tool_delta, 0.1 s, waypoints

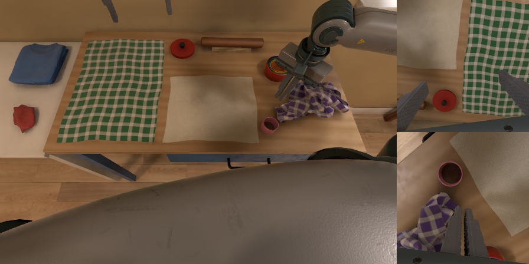R 280 521 366, 0 100 1, -71 0 70, 6. L -145 307 474, 0 100 0, -98 0 -22, 128. Base. Head -13 66. Camera 1469, 0 92 40, 100 0 0

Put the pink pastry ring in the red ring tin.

R554470539500500500503 L500500500500500500500 E500497
